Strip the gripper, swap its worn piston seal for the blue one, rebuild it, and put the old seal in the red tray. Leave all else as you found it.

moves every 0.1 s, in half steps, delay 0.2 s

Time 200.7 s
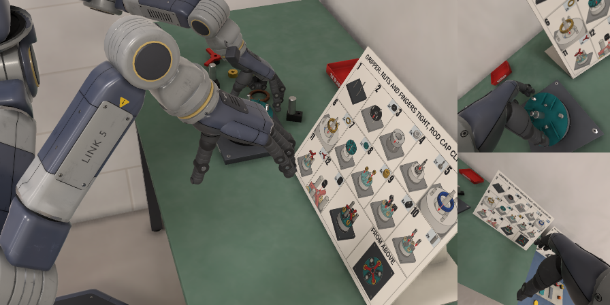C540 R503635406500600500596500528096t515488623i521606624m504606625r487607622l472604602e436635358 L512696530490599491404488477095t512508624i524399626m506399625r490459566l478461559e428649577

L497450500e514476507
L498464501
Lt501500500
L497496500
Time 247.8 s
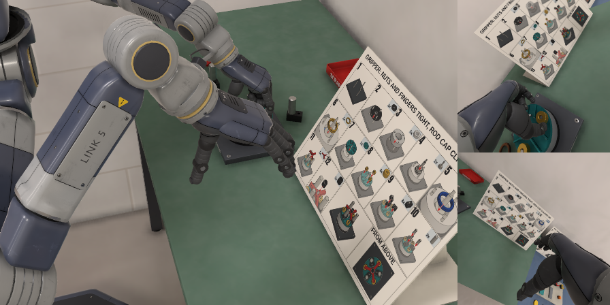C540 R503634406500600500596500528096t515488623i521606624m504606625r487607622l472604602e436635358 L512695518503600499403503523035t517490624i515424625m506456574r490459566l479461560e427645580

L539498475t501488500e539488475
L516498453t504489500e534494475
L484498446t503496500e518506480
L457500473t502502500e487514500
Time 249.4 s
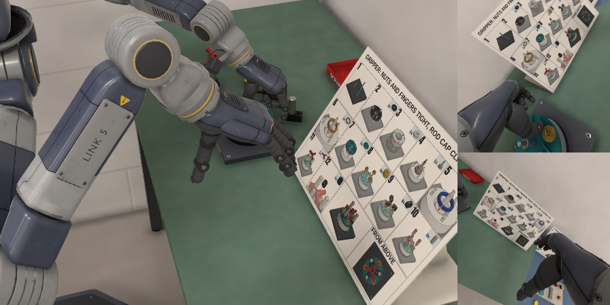C540 R503635406500600500596500528096t515488623i521606624m504606625r487607622l472604602e436635358 L519694515503600499403503524026t512481624i515424625m506456574r490459566l479461560e434643577

L446504510e465510524
L461502537t501502500e462506529
L482502541e471500524
L494500528t498502500
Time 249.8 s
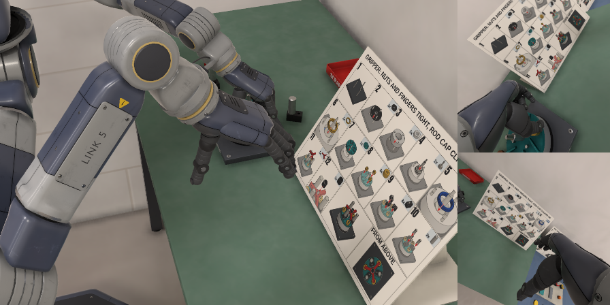C540 R503635406500600500596500528096t515488623i521606624m504606625r487607622l472604602e436635358 L511695512504600499403504524026t515481625i515424625m506456574r490459566l479461560e432645577

L500500513t496500500
Lt495499500
hold
L502498506t496496499
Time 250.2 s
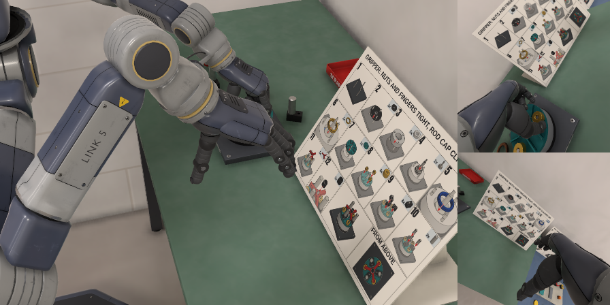C540 R503635406500600500596500528096t515488623i521606624m504606625r487607622l472604602e436635358 L510695516503600499403503523030t517485625i515424625m506456574r490459566l479461560e428645580

L510494512
L518492519t497495499
L526494512t498493500
L533496502
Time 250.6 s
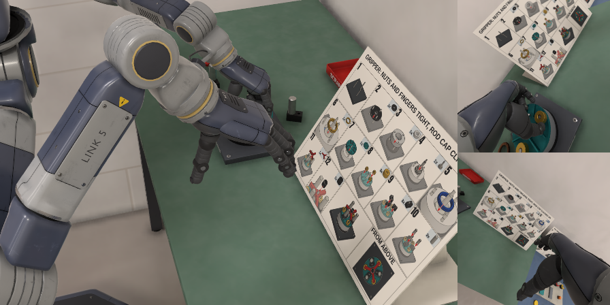C540 R503634406500600500596500528096t515488623i521606624m504606625r487607622l472604602e436635358 L511695518503600499403503523032t514487624i515424625m506456574r490459566l479461560e428645580

L537498488t502493500
L534498475t504494500
L510498458t503498500
L482498450t502502500e516504482
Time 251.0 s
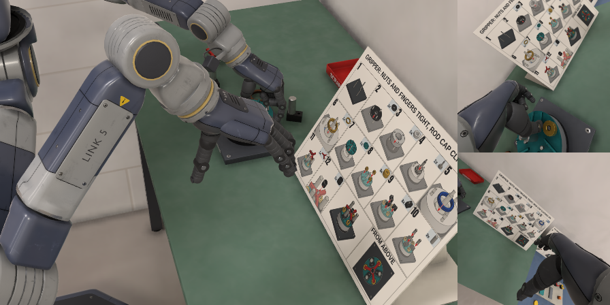C540 R503634406500600500596500528096t515488623i521606624m504606625r487607622l472604602e436635358 L517694518503600499403503524026t512481624i515424625m506456574r490459566l479461560e432643578

L458502475t501504500e491508502
L446504510e465512521
L458504534e460508527
L482500541
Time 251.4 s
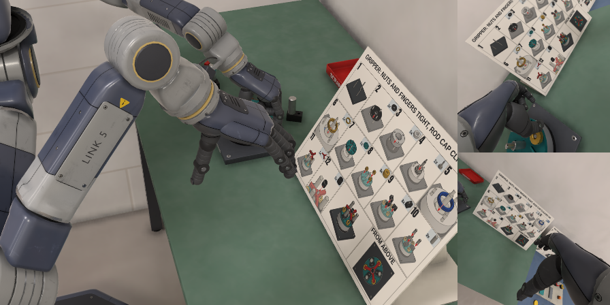C540 R503635406500600500596500528096t515488623i521606624m504606625r487607622l472604602e436635358 L515695510503600499403503524026t515481624i515424625m506456574r490459566l479461560e435644576

L503498539
L518494532
L528494521t494497500
L534496506t494493500
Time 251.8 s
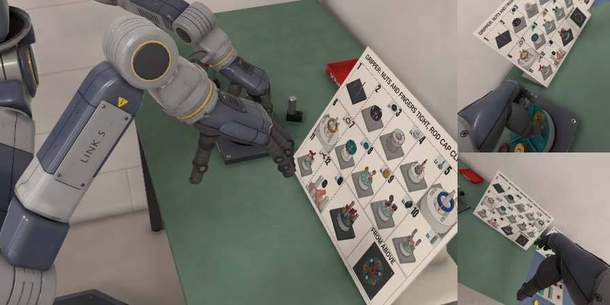C540 R503634406500600500596500528096t515488623i521606624m504606625r487607622l472604602e436635358 L510695516503600499403503524031t519486625i515424625m506456574r490459566l479461560e428645580

L539498491t497490499
L538498474t501489499
L513498456t503492499
L484498449t502499500e518502480
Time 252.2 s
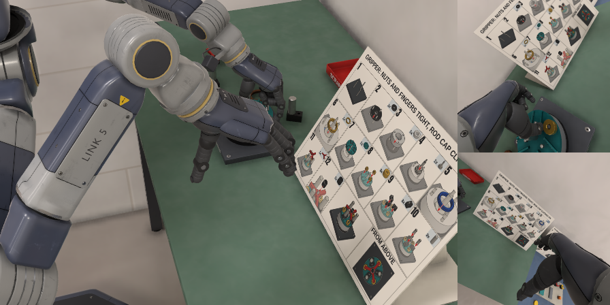C540 R503634407500600500596500528096t515488623i521606624m504606625r487607622l472604602e437635358 L518694518503600499403503523028t511483624i515424625m506456574r490459566l479461560e432643579

L458502475t502502501e491508502
L446504510t502504501e465514521
L460504536e460508527
L483500542
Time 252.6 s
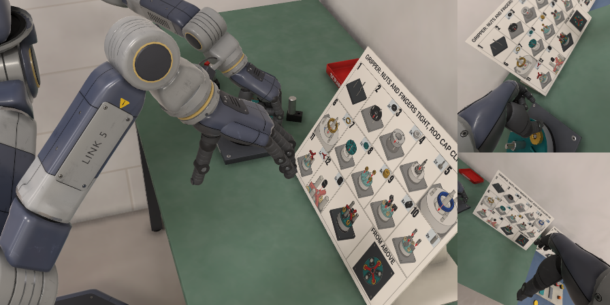C540 R503635406500600500596500528096t515488623i521606624m504606625r487607622l472604602e436635358 L514695510503600499403503524026t514481624i515424625m506456574r490459566l479461560e435643576

L505498537t497502500
L520494530t494501500
L530494517t493497499
L532496505t494492499
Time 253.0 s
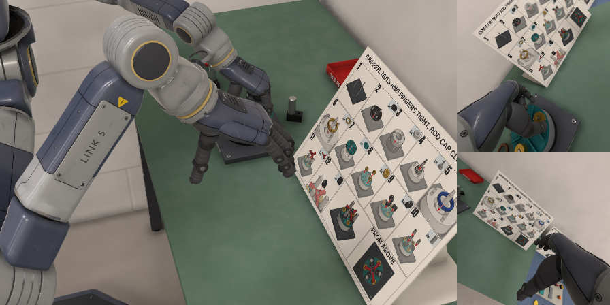C540 R503634406500600500596500528096t515488623i521606624m504606625r487607622l472604602e436635358 L511695517503600499403503523033t519488625i515424625m506456574r490459566l479461560e428644580

L526498510t497488499
L512498518t501488499
L481498521t502494500
L452498511t503500500e465504521
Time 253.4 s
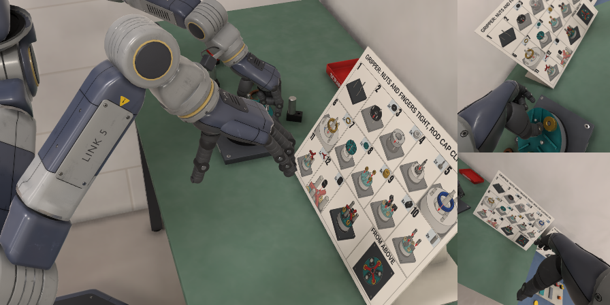C540 R503635406500600500596500528096t515488623i521606624m504606625r487607622l472604602e436635358 L516695519503600499403503524030t511485624i515424625m506456574r490459566l479461560e431642580

L447502489500500503500t503503501
L457504470502500506500
L478504477502500506500
hold
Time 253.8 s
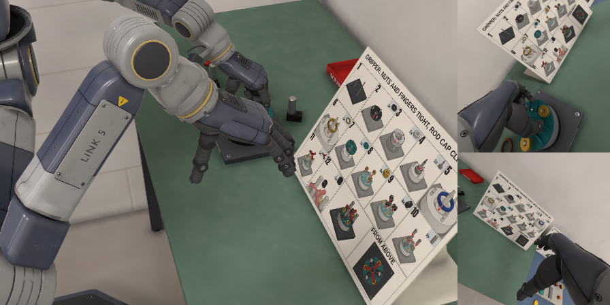C540 R503634406500600500596500528096t515488623i521606624m504606625r487607622l472604602e436635358 L508695520502600499403502523027t515482624i515424625m506456574r490459566l479461560e425643583

L499500498
hold
L498498501
L507498499499500496500
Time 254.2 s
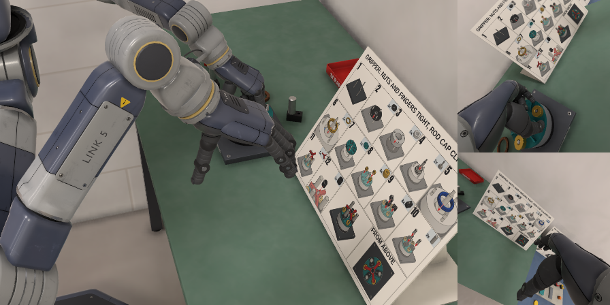C540 R503635406500600500596500528096t515488623i521606624m504606625r487607622l472604602e436635358 L506695517500600500403500524028t515483624i515424625m506456574r490459566l479461560e426644582

L516496497499500493500
L524496504
L527494514499500498500
L529494513
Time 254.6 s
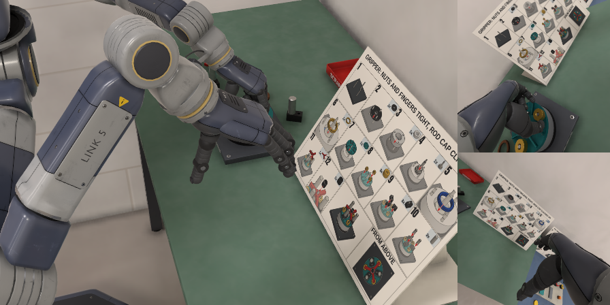C540 R503634406500600500596500528096t515488623i521606624m504606625r487607622l472604602e436635358 L509695517503600500403503524028t515483625i515424625m506456574r490459566l479461560e427644581

L532496505t498494499
L538498489t499491499e531488485
L537500475t501489499e536490478
L513502456t503492500e529500476
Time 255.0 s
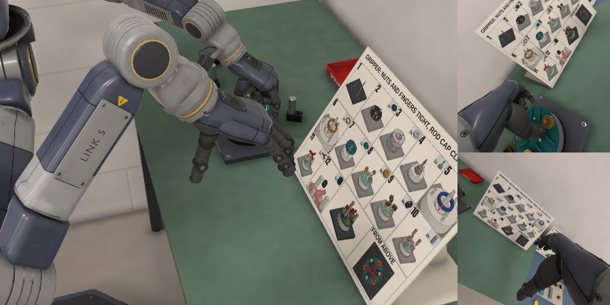C540 R503634406500600500596500528096t515488623i521606624m504606625r487607622l472604602e436635358 L516694519503600499403503523033t512488624i515424625m506456574r490459566l479461560e430643580

L482498447t502498500
L456500474t501502500
L445504512
L460504536t500503500
